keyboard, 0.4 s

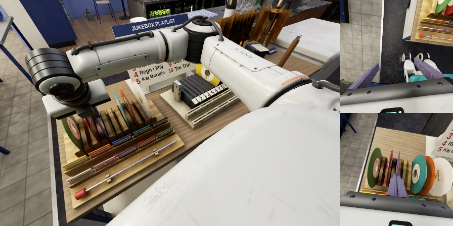R -256 358 308, -24 88 40, 85 -1 53, 1. L -343 241 -109, 0 100 0, 68 0 74, 128. Base. Head -41 49. Camera 1303, 0 75 66, 100 0 0

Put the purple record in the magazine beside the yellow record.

R> d7 r51 s12 x1
